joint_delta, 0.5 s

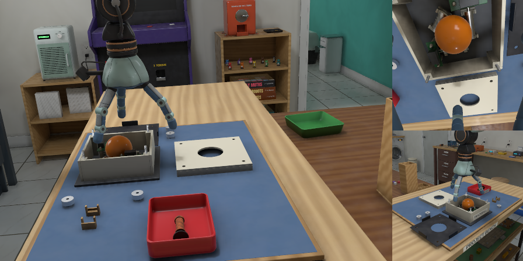R joints -4 24 99 -1 48 -44, 486 33 101, 0 0 -100, 66 75 0, 142, tips 0 -89 142, 77 44 143, -77 44 143. Torso joints 256. Base. Camera 583 -799 388, 4 94 -35, 100 -7 -6

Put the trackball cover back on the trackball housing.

R498568374493558392500t500480485i519511486m481511486 B500500500
